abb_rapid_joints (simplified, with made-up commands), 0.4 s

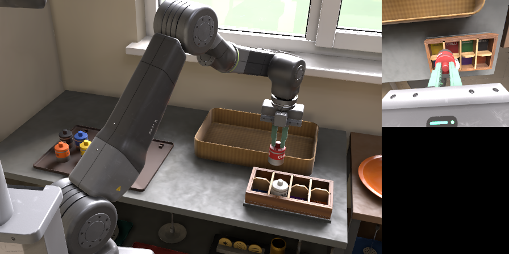R joints 36 52 59 0 69 -26, 527 -425 181, 0 0 -100, -19 -98 0, 14. Torso joints 479. Base. Camera -540 -289 858, 85 9 -51, 11 -99 0
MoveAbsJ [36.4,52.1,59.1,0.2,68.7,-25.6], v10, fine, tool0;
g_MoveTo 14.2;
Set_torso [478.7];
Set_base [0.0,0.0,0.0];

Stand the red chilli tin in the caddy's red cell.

MoveAbsJ [38.2,55.3,56.2,0.0,68.2,-27.3], v100, fine, tool0;
g_MoveTo 0.4;
Set_base [0.0,-0.1,0.0];
